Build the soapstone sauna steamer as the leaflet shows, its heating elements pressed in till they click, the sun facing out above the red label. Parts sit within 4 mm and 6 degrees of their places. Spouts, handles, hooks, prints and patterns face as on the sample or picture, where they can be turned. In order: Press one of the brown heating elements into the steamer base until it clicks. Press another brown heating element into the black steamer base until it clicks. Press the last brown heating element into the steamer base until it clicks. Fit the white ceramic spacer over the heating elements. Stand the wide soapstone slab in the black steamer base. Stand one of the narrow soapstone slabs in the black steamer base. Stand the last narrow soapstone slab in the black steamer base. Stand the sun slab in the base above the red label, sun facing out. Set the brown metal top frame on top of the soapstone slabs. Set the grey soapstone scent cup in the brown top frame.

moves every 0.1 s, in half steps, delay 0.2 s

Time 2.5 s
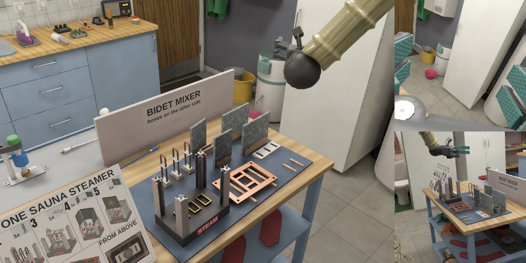C533 R577583498525508597597502475112e642488432

hold
B500500505
B500500518
R498500498 B500500534
R494500497 B500500549
B500500559
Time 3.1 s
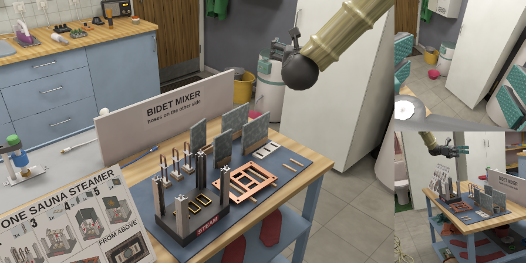C533 R571583495521508597598502479112e640488431

R498500498 B500500565
B500500565
B500500560
B500500550
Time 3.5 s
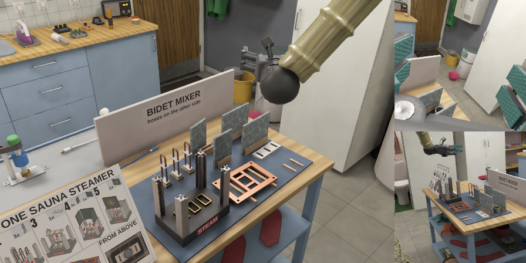C533 R545583478503508600600502497112e625489428

B500500536
R502500502 B500500520
R504500502
R504500504
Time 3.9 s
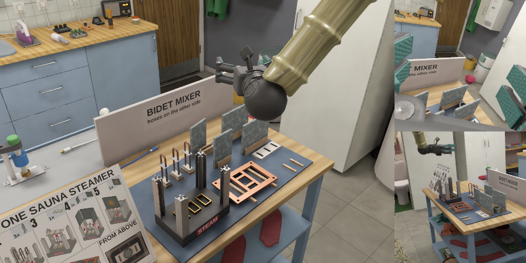C533 R528583462489508599599502510112e613489423

hold
hold
hold
R491514505500500500460
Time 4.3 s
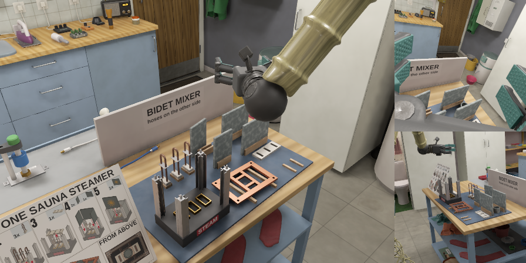C533 R528583462489508599599502511112e612488423

R482530514498498500460
R472542519488494499460
R470548521478488496460
R470554523473482493460
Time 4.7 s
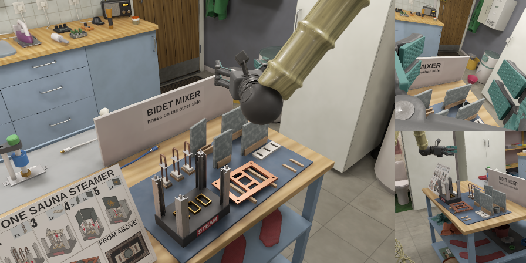C533 R525588464488510599599502512081e609490425

R466558523469480493469
R464560522469480493500
R463562524469478491500
R465560525469478489500
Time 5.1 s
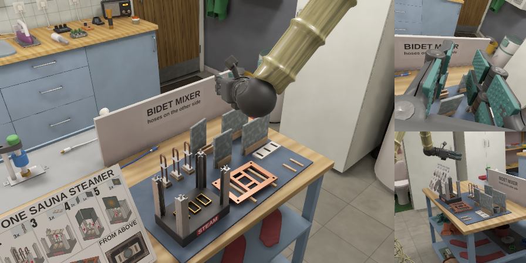C533 R518600469477531592597501524028e610494440

R463560524469480489500
R464560522469480487500
R464560522469478485500
R466558523469478485500
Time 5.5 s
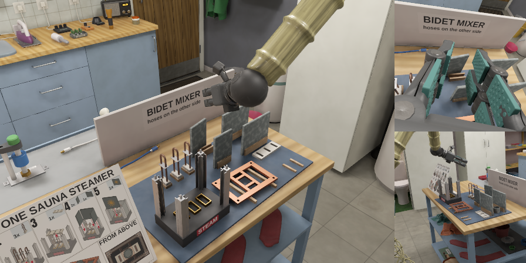C533 R510614475468553578593501538028e612502458

R465560525471480485500
R465560525472480483500
R464560522472480481500
R466558523474480481500
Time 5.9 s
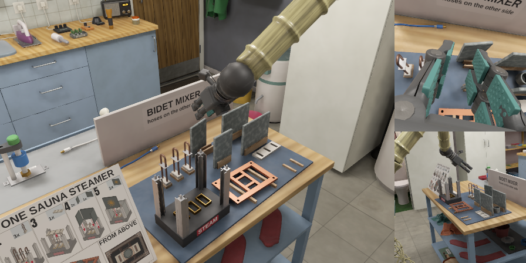C533 R502627480465573559586500551028e614512475

R466558523476480481500
R468554521478482482500
R472550519482484484500
R476540516489490491500
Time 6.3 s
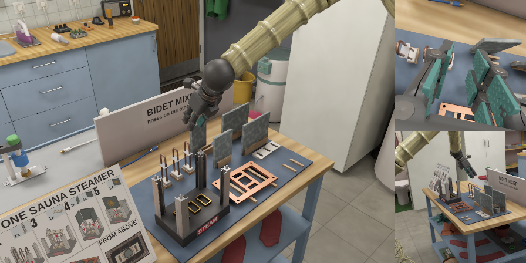C533 R495639485469586541579500562028e612526487

R483530512
R489516505
hold
hold
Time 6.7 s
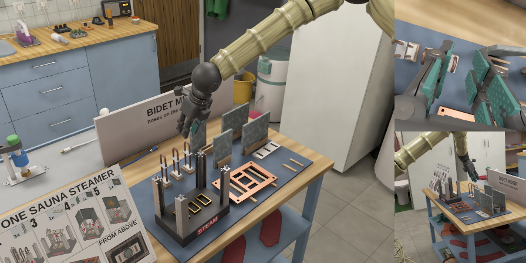C533 R490649489473591530574500567028e608536493

hold
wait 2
R500498498
R498498498
hold
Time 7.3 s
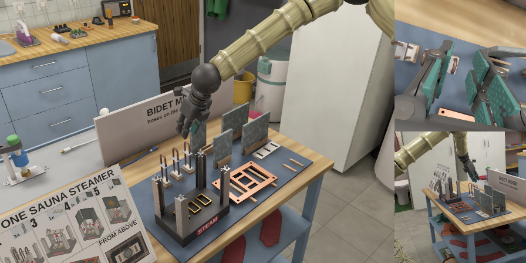C533 R490649489473591530574500567028e608537493

hold
hold
R500514498
R500530498
R498544498
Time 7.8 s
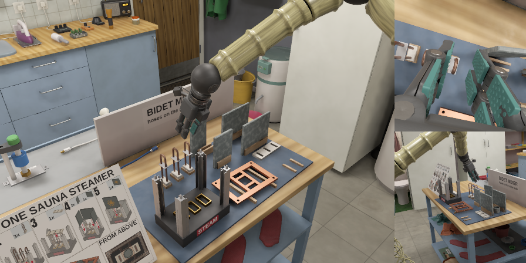C533 R490649489473591530574500567028e608537493

R498550498
R500550498
R500546498
R500534500
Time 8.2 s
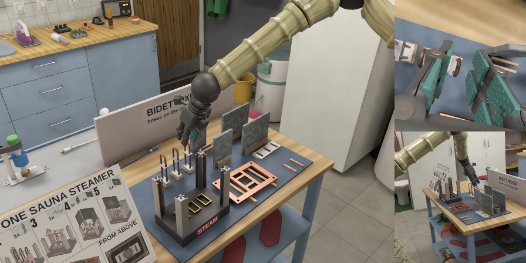C533 R489658488473591530574500567028e604541493

R502524500
R500510500
hold
hold
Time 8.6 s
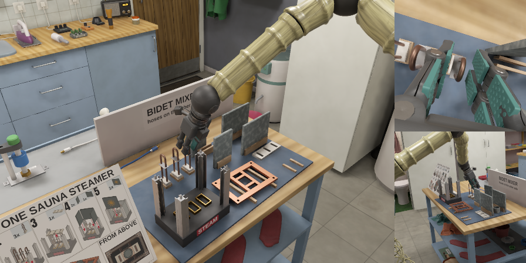C533 R489665488473591530574500567028e601544494

R500500500500500500472
hold
hold
hold
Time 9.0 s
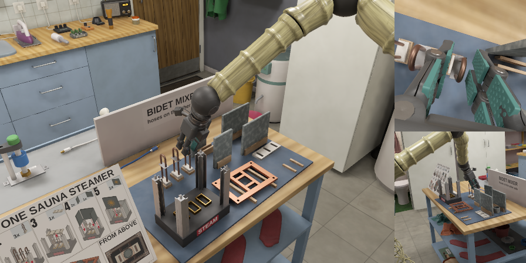C533 R489666488473591530574500567028e601545494

hold
hold
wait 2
R500482498
R502464498
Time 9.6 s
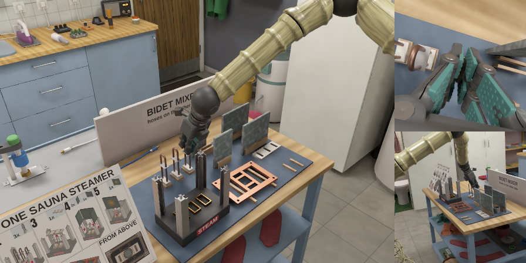C533 R489666488473591530574500567005e601545494

R502442498
R500424498
R500406496
R501398492
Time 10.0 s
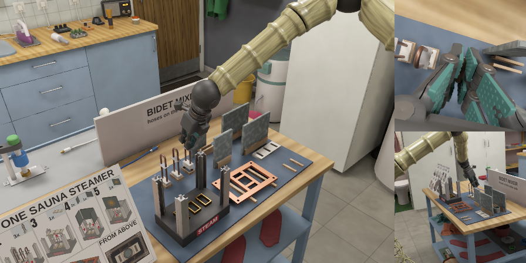C533 R490659488473591530574500567005e604541493

R502396482
R503398472
R504404458
R506410444
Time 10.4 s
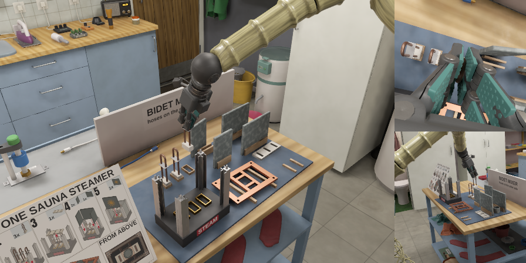C533 R490637486472591530574500568005e611532491

R507424428
R511440417
R512460407
R510480401500498500500
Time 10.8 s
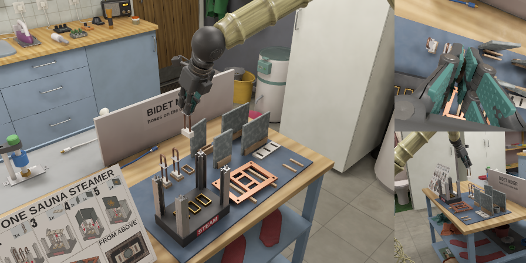C533 R491618474472591530574500567005e615521485

R510506399
R510528403
R509552412e460492456
R508570424e454502461
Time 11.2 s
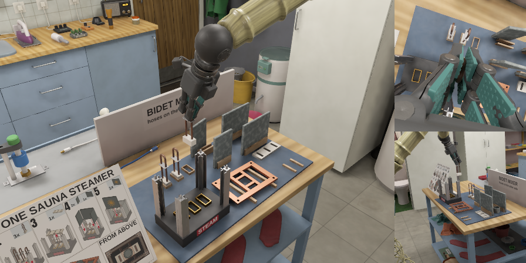C533 R493613453472591530573500568005e612514476

R506586440e451514469
R504594458
R503590472
R502578484
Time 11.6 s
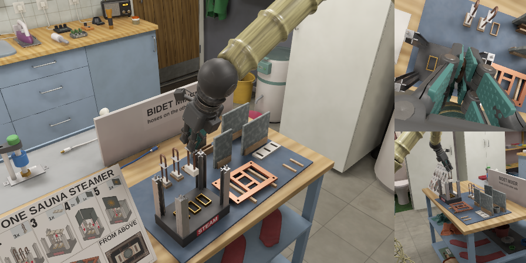C533 R494628436472591531573500568005e602515467

R503560492
R502538496
R500518498500498500500
R500504500
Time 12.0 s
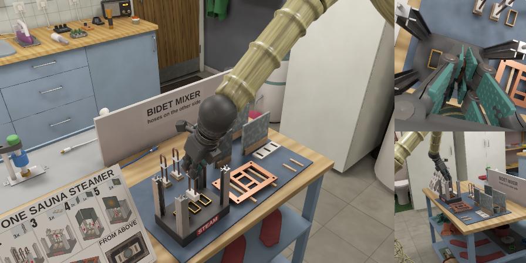C533 R495645432472591530573500568005e593521464

hold
hold
hold
hold
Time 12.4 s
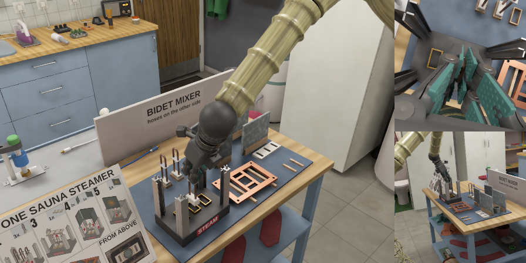C533 R495648431472591530573500569005e592522464

R500510500498502498500
R500522502498502496500
R498524502
R498518500
R500514498
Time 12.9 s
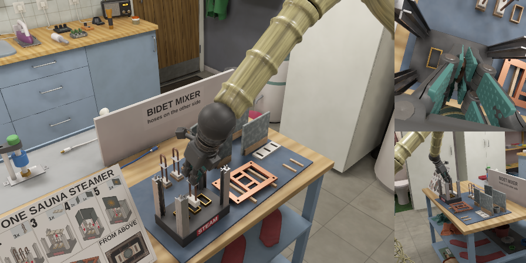C533 R495650432474592530573499568005e590523465

R500514500
R500516500
R500516500
R500514500
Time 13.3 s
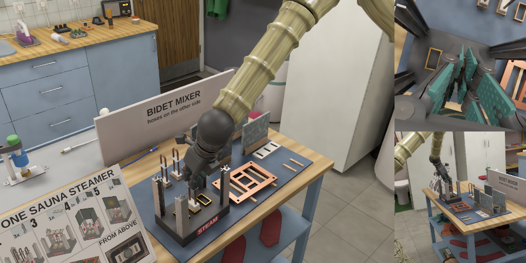C533 R494654432473592530573499568005e588525465

R500516500
R498522502
R498526504
R498528502
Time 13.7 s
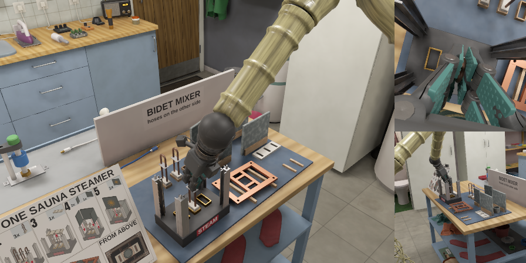C533 R495656432473591530573500568005e588526464

hold
hold
R498518502
R498510500
R500502500
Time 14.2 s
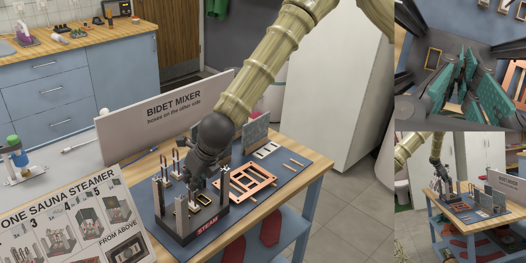C533 R495656432473591530573500568005e587526464

R500496500
R500494500
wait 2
R500496500500500498516
R500498500
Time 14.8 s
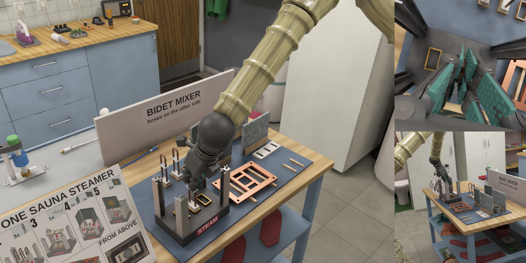C533 R495656432473592530573500568005e588526464

hold
hold
hold
hold
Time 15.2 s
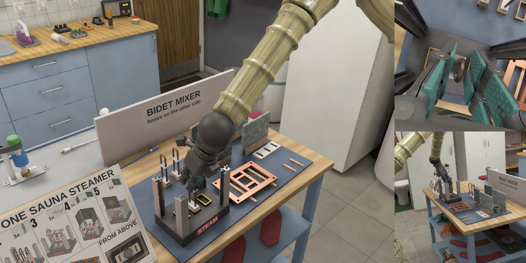C533 R495655432473592530574499568022e588526464

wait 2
R500484498
R500464498
R502450500
R500446502498500498506
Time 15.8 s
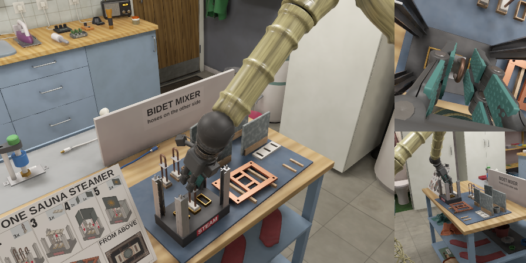C533 R495655432474592530573499568022e588525464

R493454511496500496500
R483468524494500495500
R471486543491500491500
R459500562485500486500
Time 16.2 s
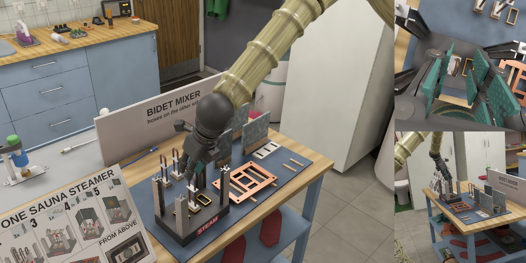C533 R494643433475592529573499568028e594522467

R450514575484500484500
R447522581482500484500
R446528581482500484500
R447532581482500484500
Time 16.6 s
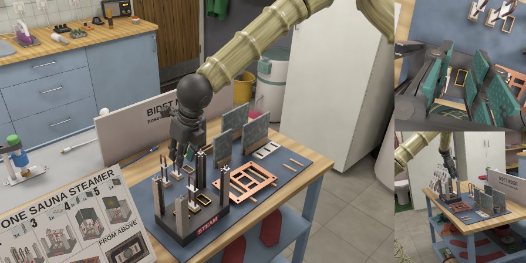C533 R487642443482596521573499568028e593532477

R452532572484500484500
R460528560487500487500
R469520543491500491500
R479514528494500495500
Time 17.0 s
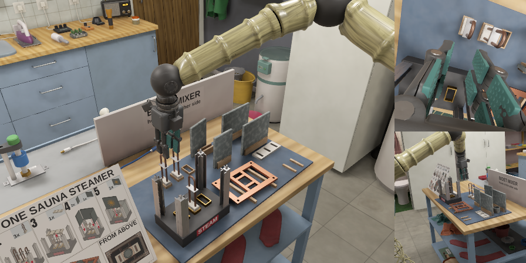C533 R475649464497600504573500568028e587551486

R488506515
hold
hold
hold
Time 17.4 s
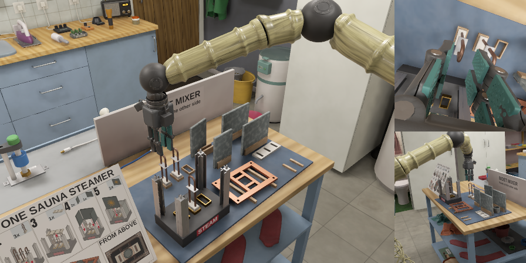C533 R470653471502600499573500568028e583560486

R500512498
R500526498
R502540500
R502546500500500502500
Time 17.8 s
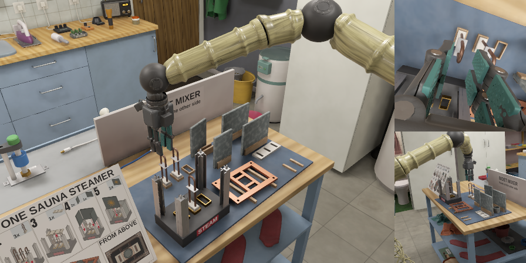C533 R470654471501600499573500568028e583560486

R500546500
R500540500
R500530500
R500520500
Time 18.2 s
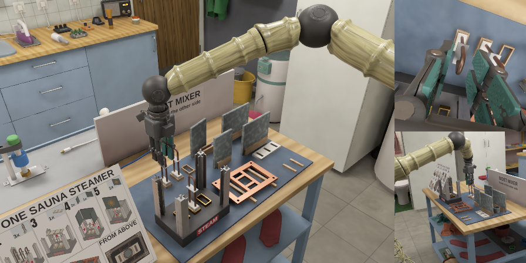C533 R470663471501600499573500568028e582565487

R500510500
hold
hold
R500500500500500500472
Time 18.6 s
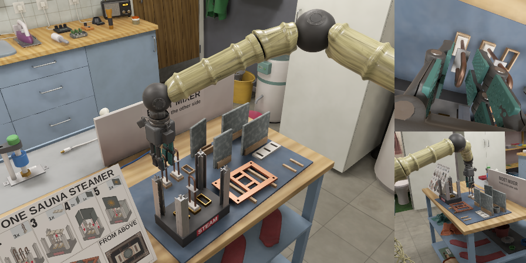C533 R470668471501600499573500568028e581568487

R500500500
hold
hold
hold
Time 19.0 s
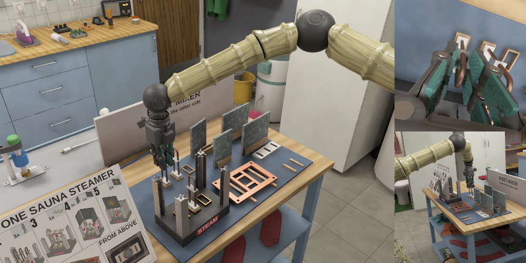C533 R470669471501600499573500568007e581568487

hold
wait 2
R500482498
R500464498
R502442496
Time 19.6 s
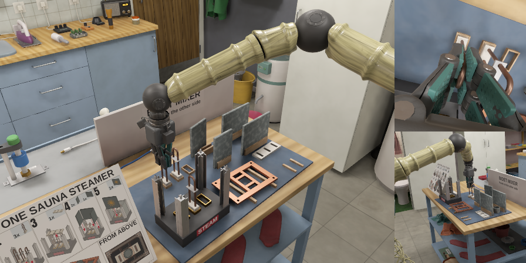C533 R470669471501600499573500568005e581568487

R505426492
R508410483
R511404469
R514404457
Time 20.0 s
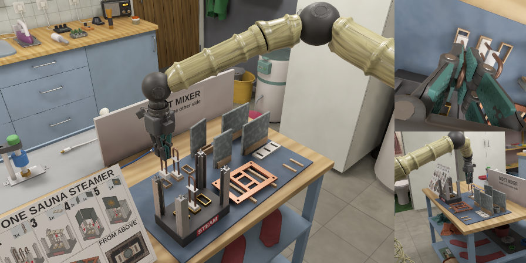C533 R471657470500600499573500568005e583561487

R519408448
R524418438
R527426430
R528438420e513444473
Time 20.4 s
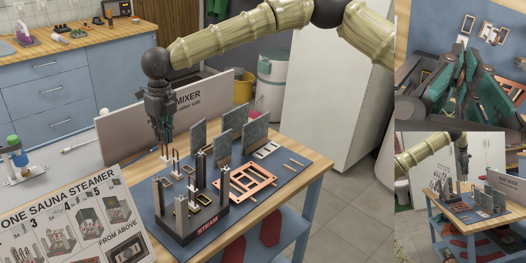C533 R474636461500600499573500568005e588549484

R531452415e509448471
R533472413e507462475
R531494415e500476478
R525520428
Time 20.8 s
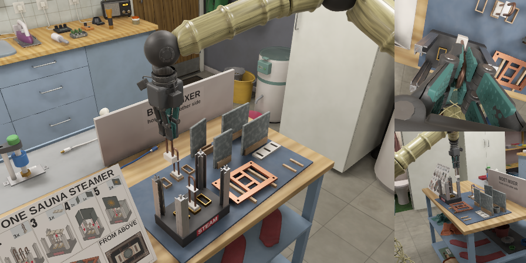C533 R480622444500600500573500568005e591537479

R522542440
R516570457
R511586475500498500500
R503588488
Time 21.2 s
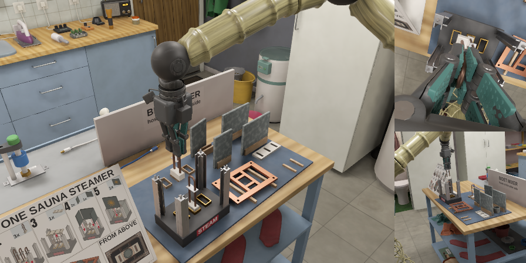C533 R485626428500600500573500568005e590533475

R500580496
R500558498
R502540500
R502518500
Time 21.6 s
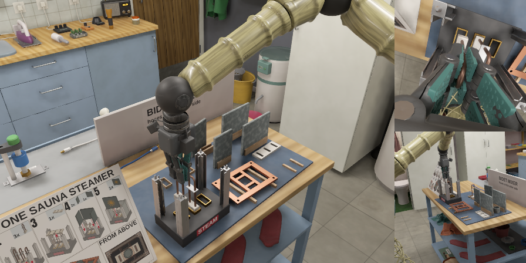C533 R487645424501600500573500569005e585540475

hold
hold
R498510500500502500500
R498522500
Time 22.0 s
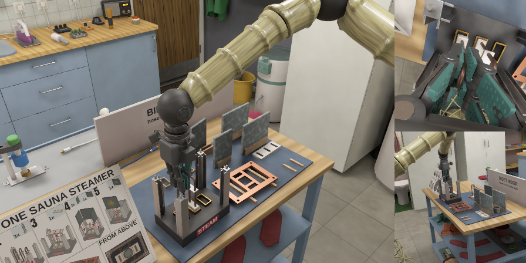C533 R487650424500600500573500569005e583543475

R498524500
R500518500
R502514500
R502514500
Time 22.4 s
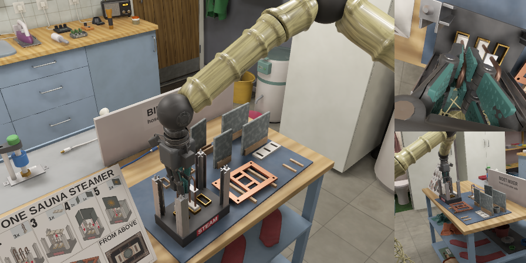C533 R486654424501600499573500568005e582545475

R500514500498500500500
R500514498
R500514500
R500516500
